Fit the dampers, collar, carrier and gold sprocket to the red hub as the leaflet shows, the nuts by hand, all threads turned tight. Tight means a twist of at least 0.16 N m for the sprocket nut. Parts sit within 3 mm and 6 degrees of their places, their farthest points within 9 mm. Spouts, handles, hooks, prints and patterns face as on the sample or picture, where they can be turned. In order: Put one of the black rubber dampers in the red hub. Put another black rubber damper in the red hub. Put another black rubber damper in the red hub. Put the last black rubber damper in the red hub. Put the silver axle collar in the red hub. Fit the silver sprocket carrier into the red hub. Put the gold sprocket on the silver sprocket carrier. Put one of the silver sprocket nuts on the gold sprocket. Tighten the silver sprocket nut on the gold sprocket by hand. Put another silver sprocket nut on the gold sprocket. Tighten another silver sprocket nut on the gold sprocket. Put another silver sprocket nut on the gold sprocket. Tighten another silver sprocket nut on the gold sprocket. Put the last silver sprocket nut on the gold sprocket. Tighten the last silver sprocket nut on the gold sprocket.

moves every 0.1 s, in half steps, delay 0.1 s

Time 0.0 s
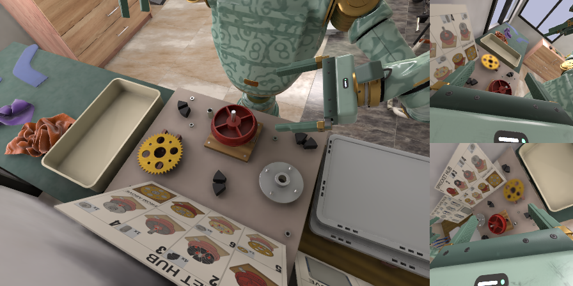C560 R438578395494579439429540558110e417555493 L522586322410538521511474596110e618614336

hold
B499500504
B498501515
B496501530
B494501544
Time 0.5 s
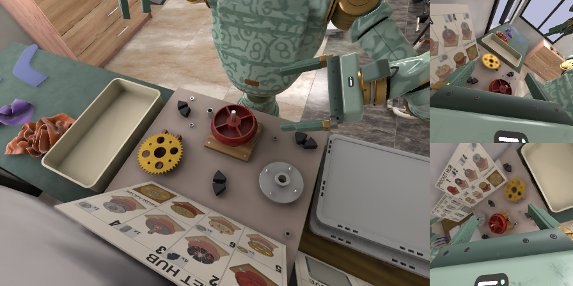C560 R442578389498579439425540553110e415555488 L530586322409539515505474596110e623614341

B493501555
B492502564
B490502570
B490502573
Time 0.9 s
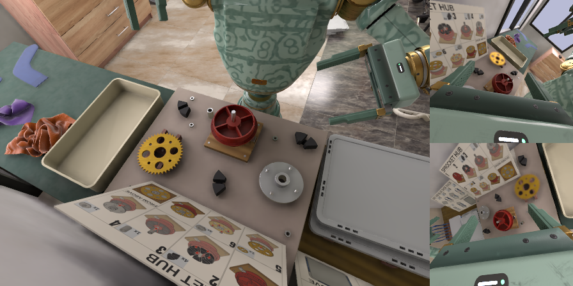C560 R454578377509579439417540540110e411555468 L552586325408538500489474596110e642614361

R502498502 B490502572
B491502567
B492502561
B493501551
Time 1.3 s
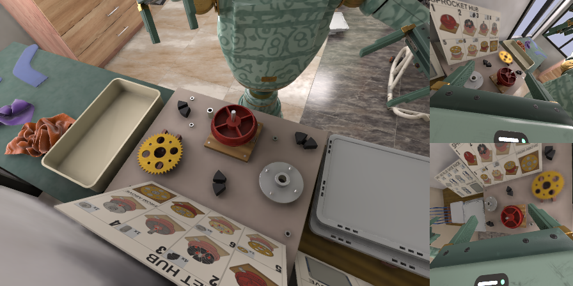C560 R473577364522579443411540521110e410555445 L580586336410538479468474591110e658614388

B495501537
R498500502 L498498502 B497501523
B499501509
hold
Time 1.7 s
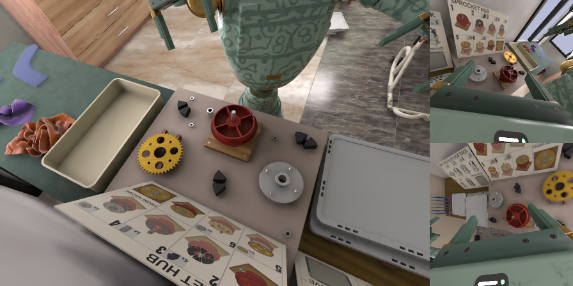C560 R478578361525579444410540515110e411555437 L587586340411538474462474589110e663614399

hold
hold
hold
hold
R498502500500500500460 L500502500500500498460
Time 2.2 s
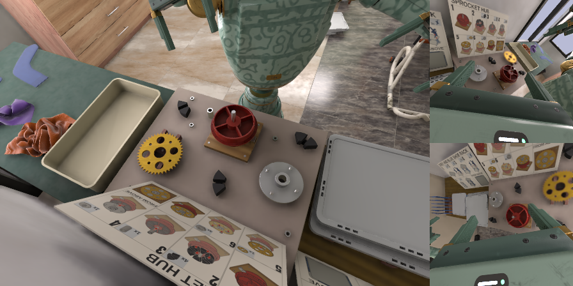C560 R478578362525579444410540516110e411555437 L587586340411538474462474589110e663614399

R484514497500498502460 L502520500504494493460
R469532494501494506460 L504542499507488485465
R447552490502488513482 L507568497511480474500
R432568485503484517500e474576495 L509590496516474460500
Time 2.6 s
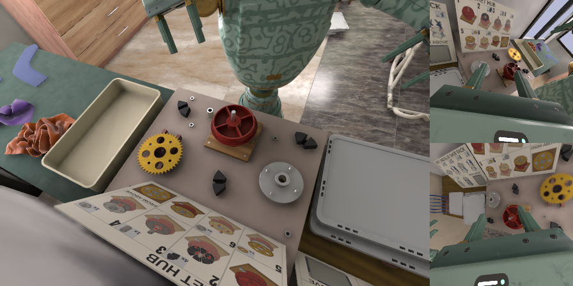C560 R470586360524581446406534510059e407564435 L588597339422553468449475582060e665613401

R426578481504480521500e486548520 L511600498519468453500
R424580483503480525500e500510543 L515598499520466451500
R418582484503480527500e507492546 L518598500520464451500
R414584483503478525500 L518592500519466453500
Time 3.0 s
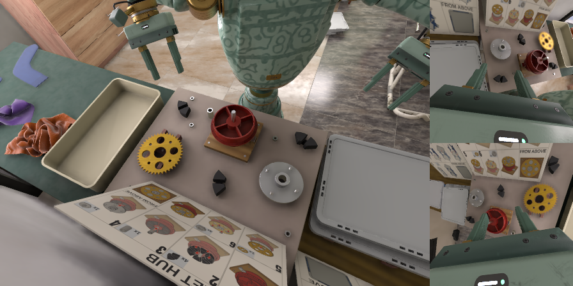C560 R453604356518586452402518495059e406570442 L591619338455581462423487562060e666608400

R414584481503478525500 L515580499516472460500
R418578482504480523500 L510564500512480470500
R429566486502484519500 L508546502508486479500
R443554489501488515500 L506530503505492487500
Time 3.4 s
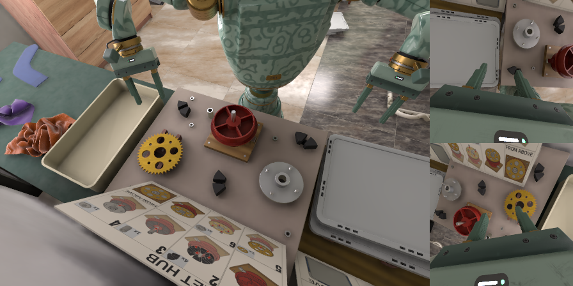C560 R439618352513589456402505482059e407569444 L593631338477590464414498551060e663606395

R458540494502494511500 L504516503504496493500
R472526497500496508500
R484512497
hold
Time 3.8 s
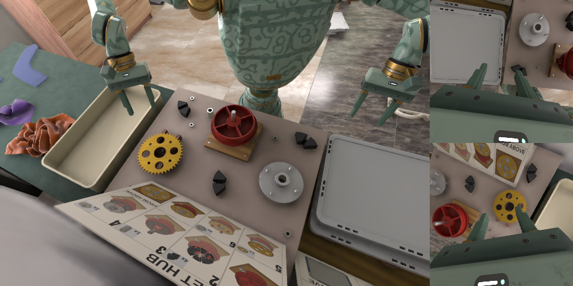C560 R432625351510590457403500478059e407569444 L594633338481592465413500549060e662606394

hold
hold
hold
R494492491
R483488474500498500500
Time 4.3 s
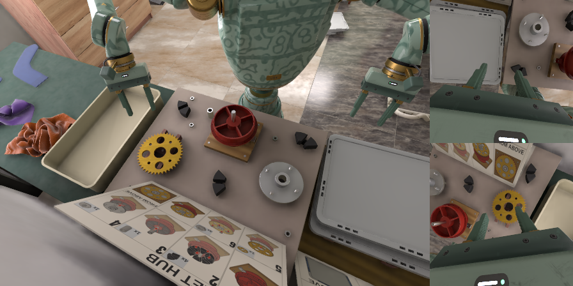C560 R431623349510590457403500478059e406569443 L594633339480592465413500549060e662606394

R465510448
R449538427498496500500
R440554413498494500500
R437558408498494500500
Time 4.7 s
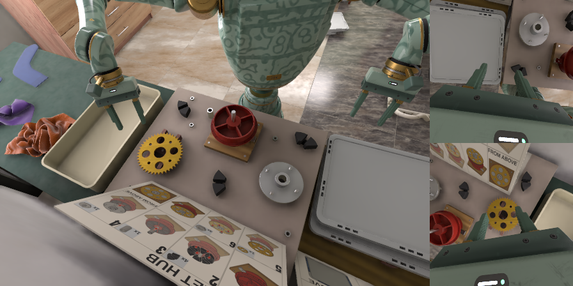C560 R422630336512589457403500474059e404578431 L594633338480592465413500549060e662606394

R437558408496496499500
R435560408496496501500
R440570413496494501500
R446584420496494501500e531576416
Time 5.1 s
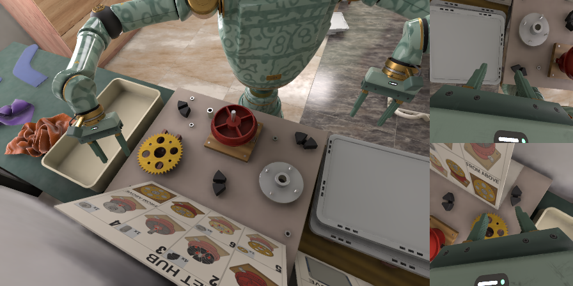C560 R407646314515588456405501469059e406598412 L594633338480592465413500549060e662606394

R461594439496494501500
R474598458
R484592478498498502500
R493578493498498502500
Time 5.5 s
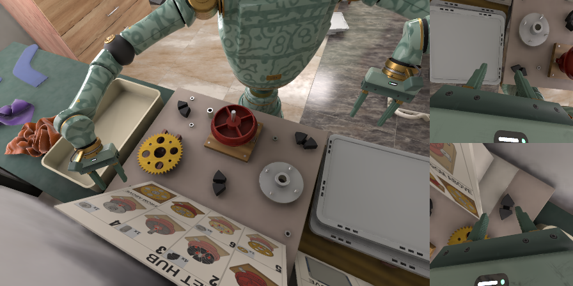C560 R402664306517588455406501466059e413610400 L594633338480592465413500549060e662606394

R498556500
R498534502
R500516500
hold
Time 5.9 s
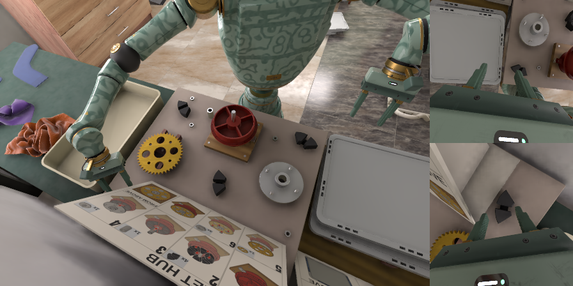C560 R402673306517587454406500466059e414614399 L594633338480592465413500549060e662606394

hold
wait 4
R500496502
hold
hold
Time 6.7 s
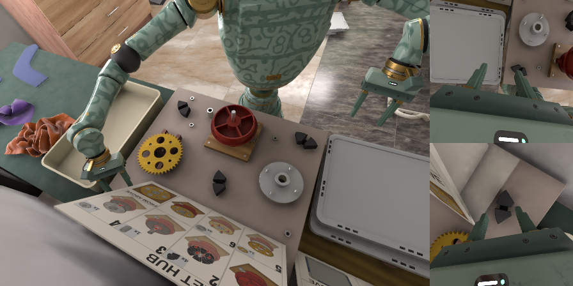C560 R402673306516587454406500466059e414613399 L594633338480592465413500549060e662606394

R500500500
R500502500
R500516500500498500500
R502532502
R502538502
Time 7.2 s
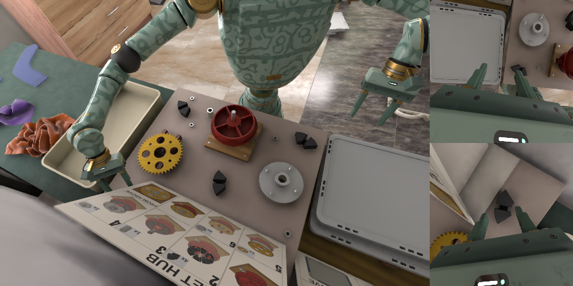C560 R401675306517587454406500465059e415615399 L594633338480592465413500549060e662606394

R500534500
R500526500
R502520500
R500510502
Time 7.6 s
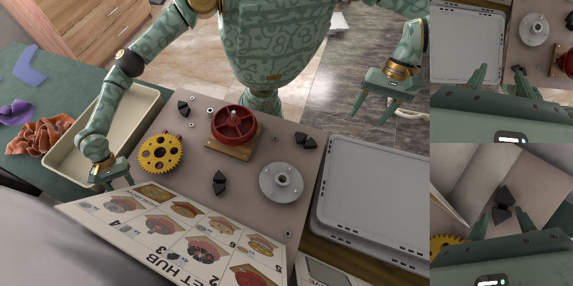C560 R402683306517587455406500465059e417618397 L594633338480592465413500549060e662606394

hold
hold
R500498500500500500460
R500500500500500500460
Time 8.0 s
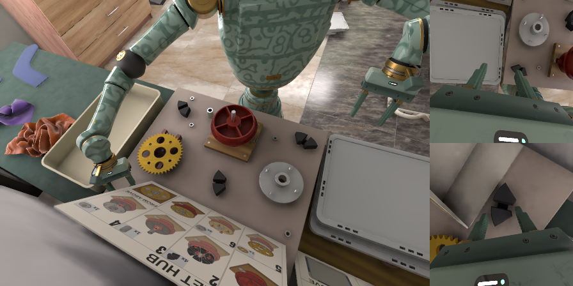C560 R402683306517587455406500465050e417618397 L594633338480592465413500549060e662606394

R500500500500500500460
R500500500500500500490
R500500500500500500490
R500500500500500500490
R500500500500500500490
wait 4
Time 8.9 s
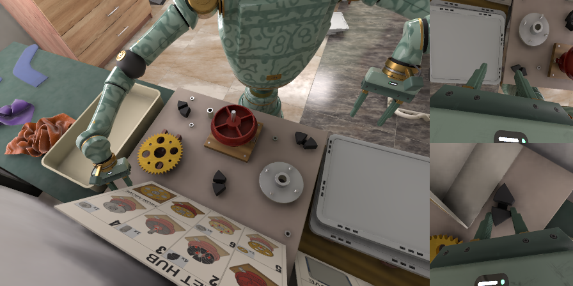C560 R402683306517587455406500465039e417618397 L594633338480592465413500549060e662606394

R501478504
R500452510
R497428534
R499416559
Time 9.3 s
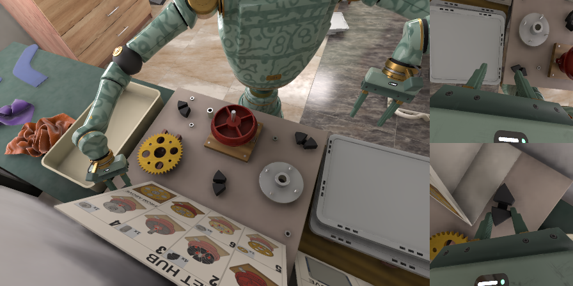C560 R401674309516588455406500466039e412613403 L594633338480592465413500549060e662606394

R508408575
R521406578
R542408567
R557416552
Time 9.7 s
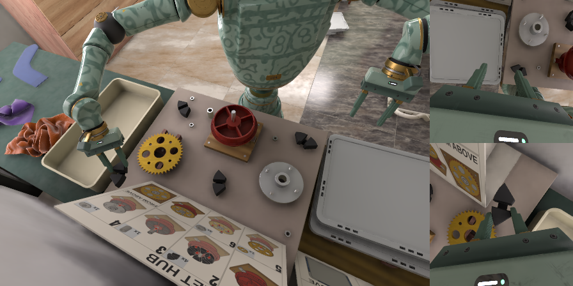C560 R406655325516587454406499466039e404592420 L594633339480592465413500549060e662606394

R560430538
R552444526
R536460515
R523474509
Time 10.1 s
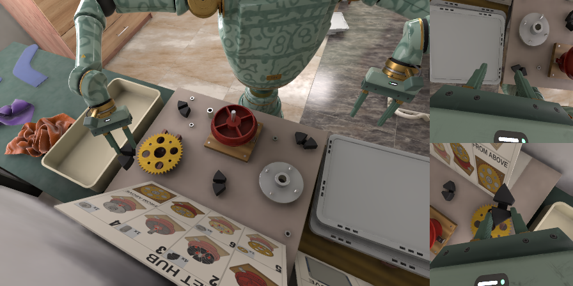C560 R417643331517588455406500466039e404579426 L594633338480592465413500549060e662606394

R511486504
hold
R502498502
hold
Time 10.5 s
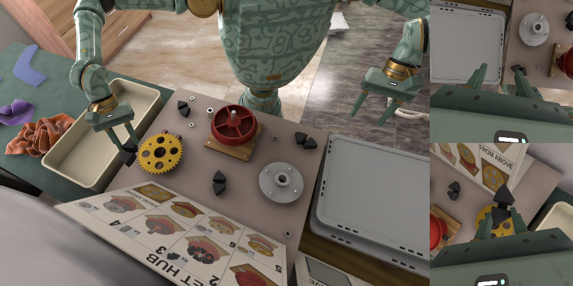C560 R418641331517588455406500465039e404578427 L594633338480592465413500549060e662606394

B500500499
B499500492
B497501480
B494502465
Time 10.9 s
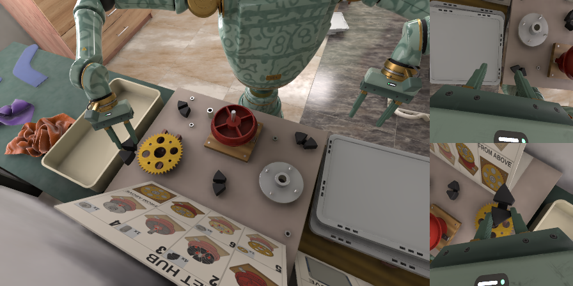C560 R414641337515588454405500469039e403578431 L590633337479592466415500553060e660606391

B492503452
R500498502 B490503441
B489503433
B489504428
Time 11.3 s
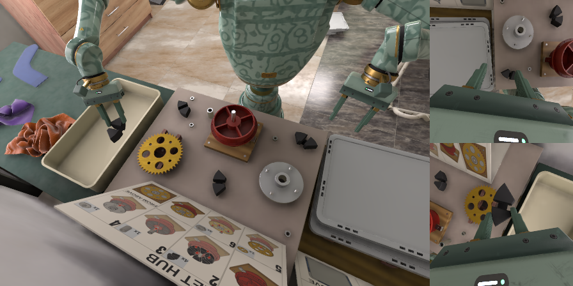C560 R396641367506588452401500487039e403578459 L569633335473592471426500567060e650606376

B489504427
B488504429
B489504434
B491503442
